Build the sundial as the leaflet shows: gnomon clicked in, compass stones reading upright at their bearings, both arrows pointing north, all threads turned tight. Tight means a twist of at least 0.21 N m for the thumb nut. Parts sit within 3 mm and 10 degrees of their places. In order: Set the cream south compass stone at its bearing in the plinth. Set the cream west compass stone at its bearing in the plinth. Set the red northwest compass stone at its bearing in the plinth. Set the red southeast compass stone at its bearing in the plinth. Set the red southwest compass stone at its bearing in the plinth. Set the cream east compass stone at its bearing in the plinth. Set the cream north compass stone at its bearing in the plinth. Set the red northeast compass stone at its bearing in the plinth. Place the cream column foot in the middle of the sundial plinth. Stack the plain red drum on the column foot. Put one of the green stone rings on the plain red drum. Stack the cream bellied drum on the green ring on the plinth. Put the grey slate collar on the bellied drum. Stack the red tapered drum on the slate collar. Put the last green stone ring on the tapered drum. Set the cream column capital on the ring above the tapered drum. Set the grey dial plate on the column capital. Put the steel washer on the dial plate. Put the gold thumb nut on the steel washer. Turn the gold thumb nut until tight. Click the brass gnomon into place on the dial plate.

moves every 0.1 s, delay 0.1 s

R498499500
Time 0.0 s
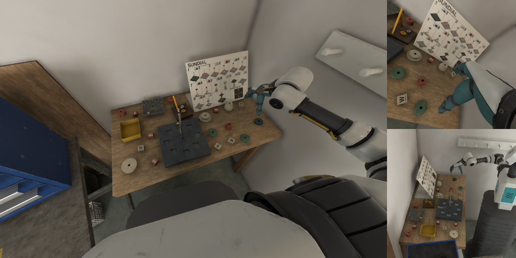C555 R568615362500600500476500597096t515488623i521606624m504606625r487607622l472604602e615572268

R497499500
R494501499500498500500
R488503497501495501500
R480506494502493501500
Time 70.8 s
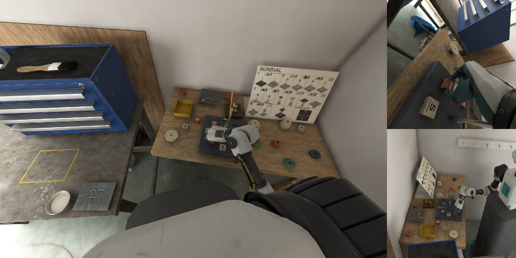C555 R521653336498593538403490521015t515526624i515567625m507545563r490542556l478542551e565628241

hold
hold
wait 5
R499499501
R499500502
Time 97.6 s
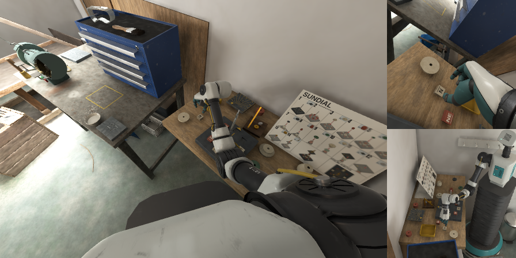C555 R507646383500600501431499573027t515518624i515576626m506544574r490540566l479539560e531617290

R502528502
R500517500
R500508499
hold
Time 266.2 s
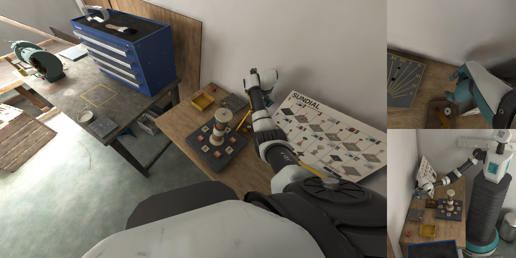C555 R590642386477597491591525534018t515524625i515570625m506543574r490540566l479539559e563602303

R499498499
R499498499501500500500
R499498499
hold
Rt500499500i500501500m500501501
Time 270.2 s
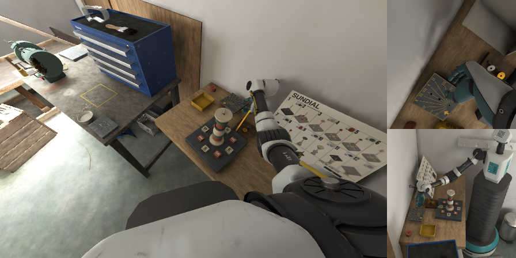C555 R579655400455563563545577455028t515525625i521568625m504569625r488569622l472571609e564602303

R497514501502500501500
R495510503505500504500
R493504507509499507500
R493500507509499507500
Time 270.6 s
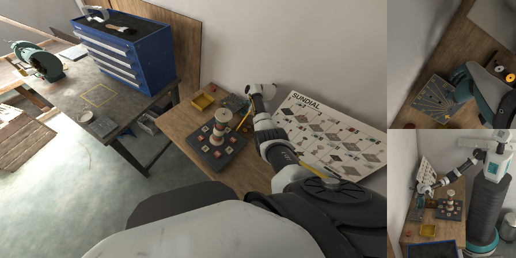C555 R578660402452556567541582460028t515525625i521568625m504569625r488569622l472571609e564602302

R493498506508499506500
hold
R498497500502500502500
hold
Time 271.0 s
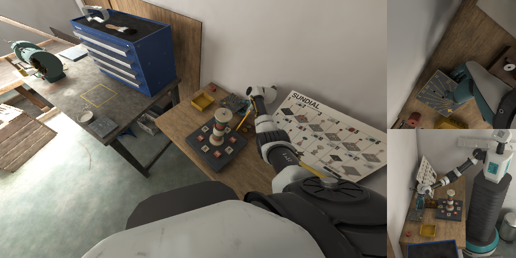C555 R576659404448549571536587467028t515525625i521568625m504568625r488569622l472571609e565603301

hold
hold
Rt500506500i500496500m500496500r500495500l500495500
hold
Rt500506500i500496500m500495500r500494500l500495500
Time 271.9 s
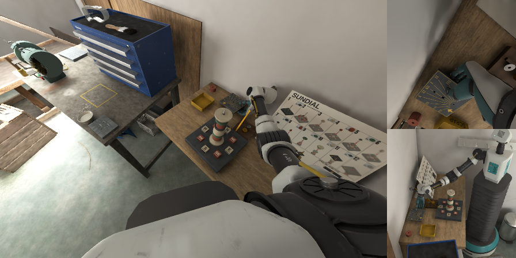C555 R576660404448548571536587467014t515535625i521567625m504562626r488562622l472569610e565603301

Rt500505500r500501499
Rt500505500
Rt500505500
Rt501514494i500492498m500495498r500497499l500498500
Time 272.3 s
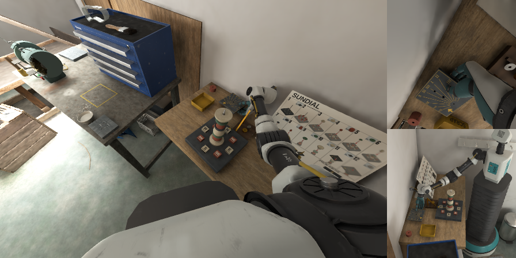C555 R576659404448548571536587467010t515540625i521567625m504564626r487564622l472569610e565603301

Rt503527486i500485495m500490496r500495498
Rt505536477i499479492m501487494r501493498l501496499
Rt505534480r501493498l501496499
R500495498501501500500i499481493
R500491498503502502500m500488495
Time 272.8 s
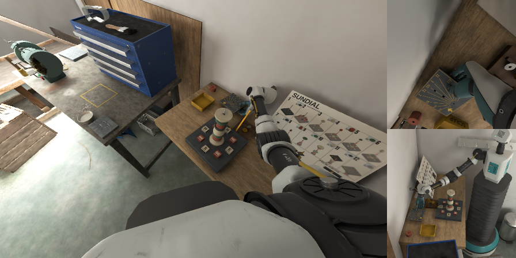C555 R576659404448548571536587467005t516543623i520564625m505563625r488563622l472568609e566603300

R499486498505504504500
R499481500508504506500
R497479501509504507500
R496478502510504507500
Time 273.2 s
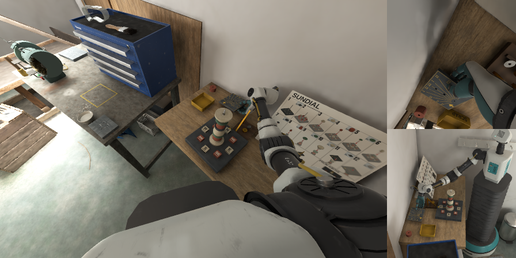C555 R575654405449539577530592474004t516544623i520563624m504562625r488562621l473565609e570607295

R494479504511504507500
R493480506512503507500
R491482508512502508500
R490482509512502508500
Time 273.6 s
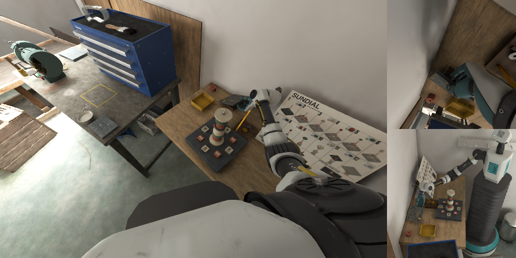C555 R573647407450522584520597486004t516543624i520562624m504562624r488560621l473565609e573608290

R491483508512502507500
R491482507513502507500
R492481506513502507500
R493480505513502507500t503534480i500484495l500499500
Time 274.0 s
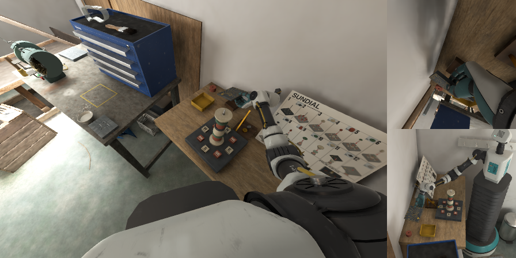C555 R570641411451506587512599499004t516543624i520562624m504562624r488560621l473565609e574609289

R495480503514502507500
R497480500515502507500
R498481498514502507500
R499484498512502506500
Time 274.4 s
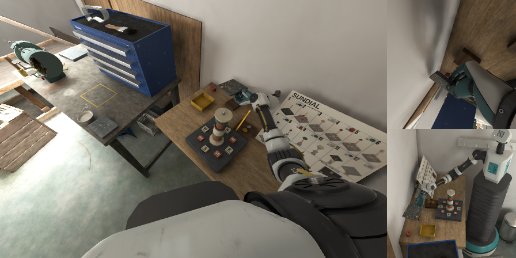C555 R569633413454483587502598519004t516543624i520562624m504562624r488560621l473564609e576611284

R498489498508501504500
R498493498
hold
R499496499
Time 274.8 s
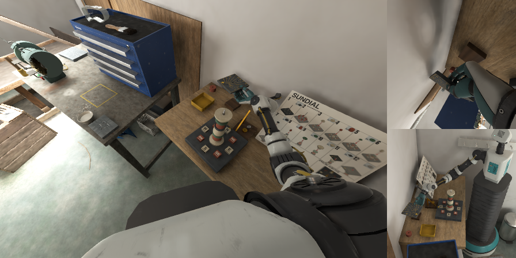C555 R568630413456474586498596528004t516543624i520562624m504562624r488560621l473564609e577611283

hold
R498495498
R493491496
R487485492501498501500
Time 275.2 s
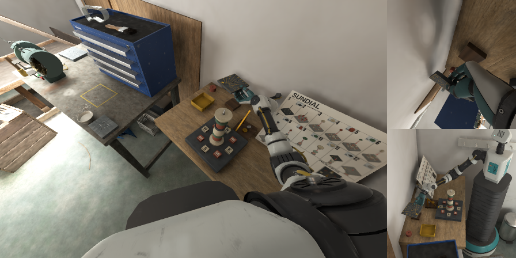C555 R568630413456474586498596527004t516543624i520562624m504562624r488560621l473564609e577611283

R475480487501493501500
R465477482501488501500
R456475478501482501500
R452475476501478501500
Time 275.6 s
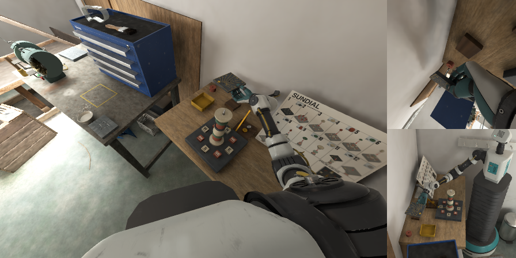C555 R560624409449474582495596527004t516543624i520562624m504562624r488560621l473564609e578612280

R450475476501476501500t502534480l500499500
R451476477501476501500
R457478479501480501500
R464481483501486501500
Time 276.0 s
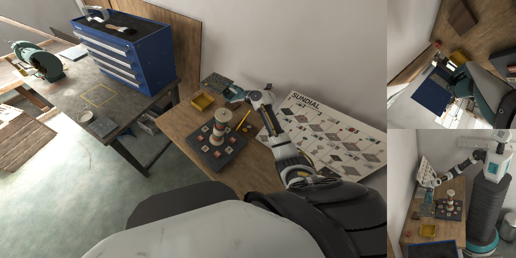C555 R540615399427474564487596524004t516543624i520562624m504562624r488560621l473563609e580611280

R473486487501492501500
R482490490
R491493494
hold
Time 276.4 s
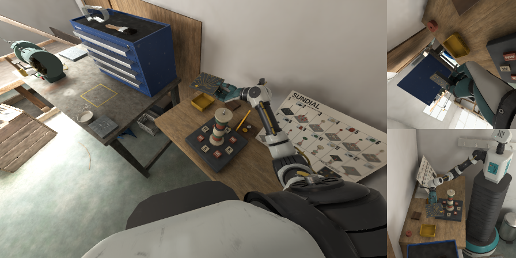C555 R529610393420474553484596523004t516542624i520562624m504562624r488560621l473563609e579612280

hold
hold
hold
B500500497
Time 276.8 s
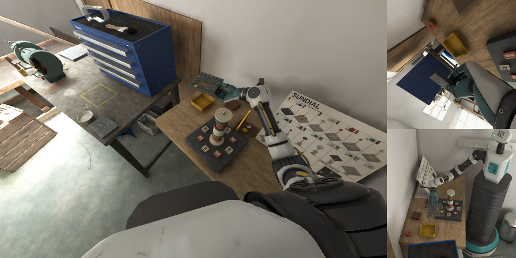C555 R528610393419474553484596523004t516542624i520562624m504562624r488560621l473563609e578612280

B499502487
B498503472
B497505457
B496506444
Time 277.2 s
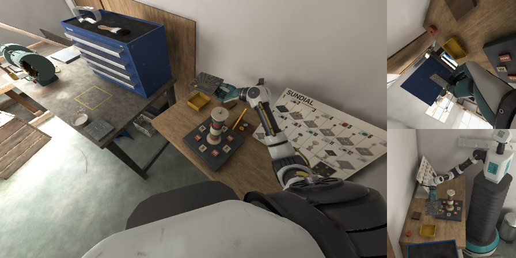C556 R528610393419474553484596523004t516542624i520562624m504562624r488560621l473563609e578612280

B495508434
B494508428
B494508425
B494508425
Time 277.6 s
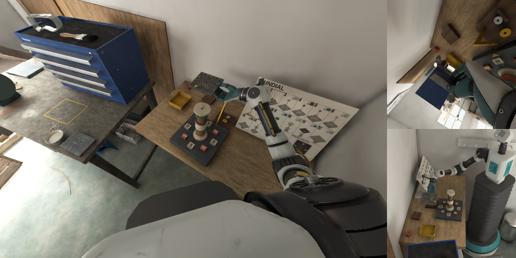C555 R528610393419474553484596523004t516542624i520562624m504562624r488560621l473563609e578612280

B495508427
Rt501534480m501490497 B495508434
R498497499500500501500 B496507443
B497505455
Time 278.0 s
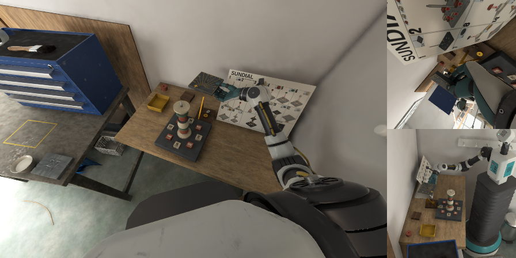C555 R528610393419474553484596523004t516543624i520562624m504562624r488560621l473563609e577612283

B498503469
R499498500 B499502484
hold
hold
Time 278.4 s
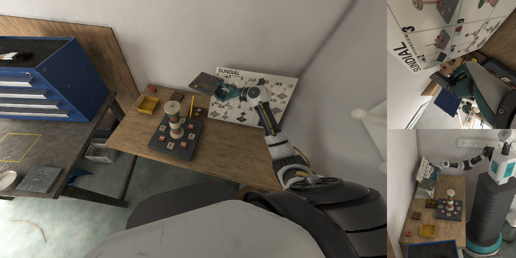C555 R529610393419474553484596523005t515543624i520562624m504562625r488560621l473563609e578612281

hold
hold
hold
hold
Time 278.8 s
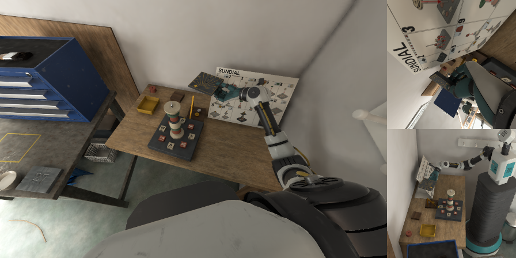C555 R528610393419474553484596522004t515543624i520562624m504562625r488560621l473563609e578612280

hold
hold
R498487497
R495477494
R485467483
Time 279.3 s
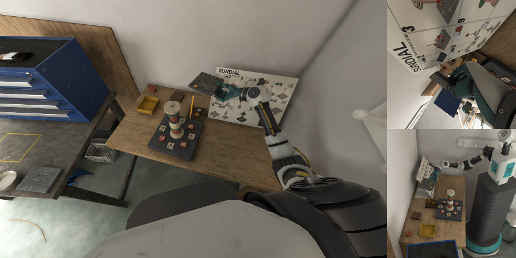C555 R528609393419474553484596522005t515542624i520562624m504562625r488560621l473563609e579612280

R474466471
R463470459
R457478453
R454483450500497502500
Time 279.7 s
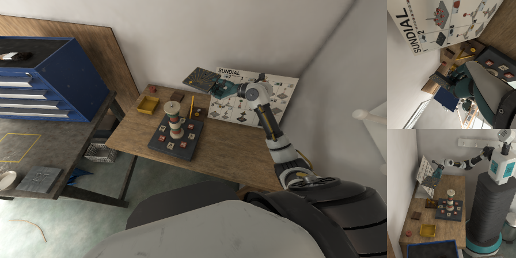C555 R520598383420474553484596522005t515543624i520562624m504562625r488561621l473563609e579614277

R454485450500493502500
R455486451500489502500
R457488453500486502500
R462493459500486503500
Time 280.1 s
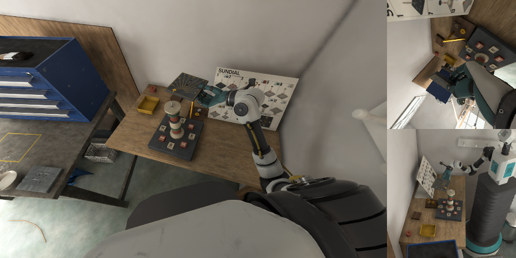C555 R503592364416474548482596520005t515542624i520562624m504562625r488561621l473563609e567623269

R468500466500488502500
R478507478500492502500
R487510488500495501500
R495508495
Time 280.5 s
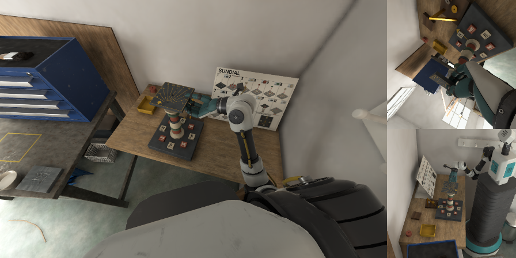C555 R490592350410473535477596516005t515543624i520562624m504562625r488560621l473563609e555628264

hold
hold
hold
hold
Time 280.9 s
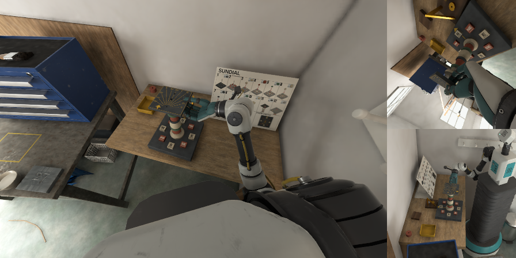C555 R489595349410473533477596515005t515542624i520562624m504562625r488560621l473563609e554629262

hold
hold
R498501500500500502500
R498504501499500502500
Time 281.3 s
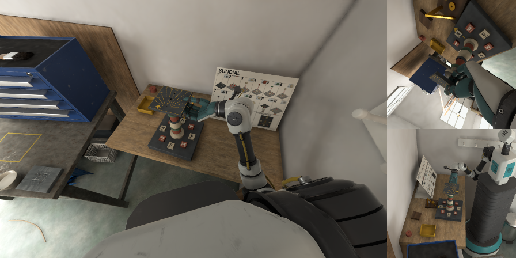C555 R489595349410472533476596516005t515543624i520562624m504562625r488560621l473563609e554629262

R498506500
R498504499
R498504499
R498504499
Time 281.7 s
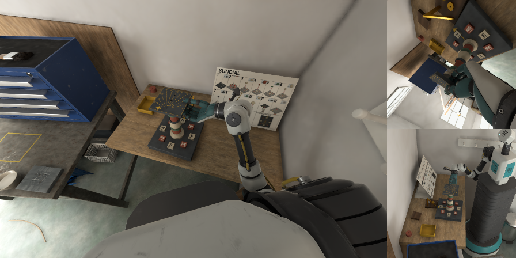C555 R489598349410472533476596515005t515543624i520562624m504562625r488560621l473563609e554629261

R498503499
hold
hold
hold
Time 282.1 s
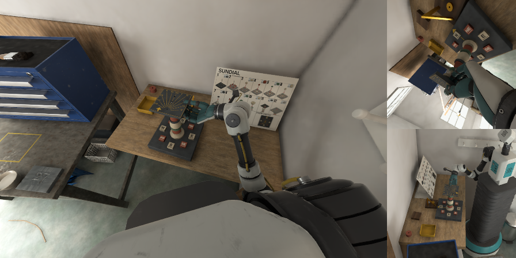C555 R489599349410472533476596514005t515542624i520562624m504562625r488561621l473563609e554629260

R499501499
R499505498
R499507498
R499506499
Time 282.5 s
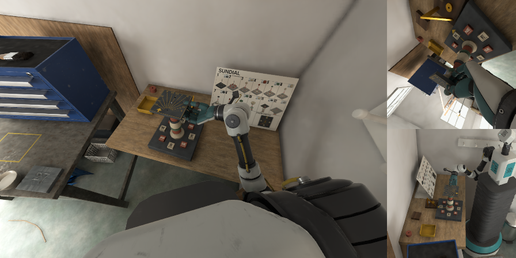C555 R489602349410472533476596515005t515542624i520562624m504562625r488561621l473563609e554629259

R499505499t502534480i500485495m500489496r500496498
R499504499
R499503499
hold
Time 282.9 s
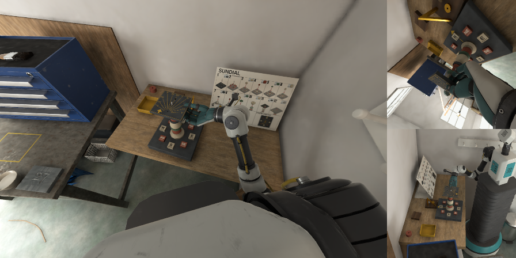C555 R489604349410472533476596515004t515543624i521562624m504562625r487561621l473563609e554630258

hold
R500500498500500500500t501527486i500489496m501492497r500497499
Rt500510496i500496499m500497499r500499500
Rt500499500i500501500m500501500r500501500l500501500
